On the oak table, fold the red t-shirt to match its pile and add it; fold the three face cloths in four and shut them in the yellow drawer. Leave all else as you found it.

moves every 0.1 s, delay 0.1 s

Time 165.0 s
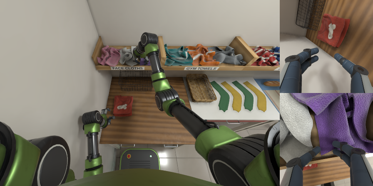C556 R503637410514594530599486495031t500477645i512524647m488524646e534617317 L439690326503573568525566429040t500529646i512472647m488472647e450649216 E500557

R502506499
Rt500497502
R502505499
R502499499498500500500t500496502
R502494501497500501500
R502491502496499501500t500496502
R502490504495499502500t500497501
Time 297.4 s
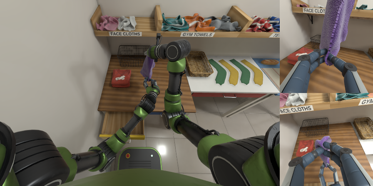C558 R522603382502566575600500497000t500485642i512500646m488497644e545640296 L516652374479516596598501521000t500507645i512494647m488494647e454656253 E500557

R507501494498499500500 L489499498497505510500
R508501493498500500500 L487499498496506512500
R509502492498500500500 L486499497496507513500
R509504491497500500500 L486498497496507514500
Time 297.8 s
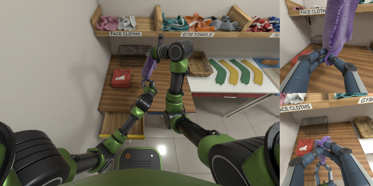C558 R524603380502567574600500497000t500485642i512500646m488497644e547640295 L512652374483517597598514515000t500507645i512494647m488494647e452657251 E500557

R509505491497500500500 L485498497496508515500
R508506491497500500500 L486498496496508515500
R508506491 L486498496496508514500
R508507491498500499500 L486497496496507514500
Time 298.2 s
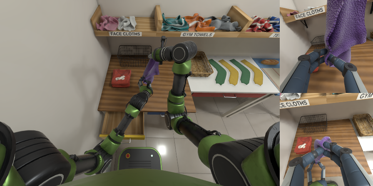C558 R527605377502570571600500497000t500485642i512500646m488497644e549641294 L507652373489519598595532504000t500506645i512495647m488495647e449657249 E500557

R508507491497500500500 L486497495496507514500
R508508491497500500500 L487498495496507514500
R507509490497500500500 L487498495495508514500
R507509490 L487497495495507515500
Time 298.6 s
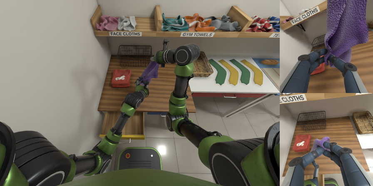C558 R530608375502572569600500497000t500485642i512500646m488497644e550642292 L503651372494522597588547494000t500506645i512495647m488495647e448657248 E500557

R507509490498500500500 L487497494495507515500
R506509490497500500500 L488497494496507514500
R506511489497500500500 L488497494496507514500
R505511489497500500500 L488497494496507514500
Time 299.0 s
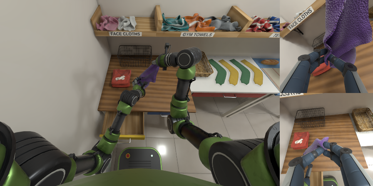C558 R533612371502574567600500497000t500485642i512500646m488497644e552644289 L499650370499527596577561483000t500506645i512495647m488495646e448657249 E500557

R505511490497500500500 L488497494496507514500
R505511490497500500500 L489496494496508514500
R505511490496500500500 L489496494497508515500
R505512489496500500500 L489496493497508515500
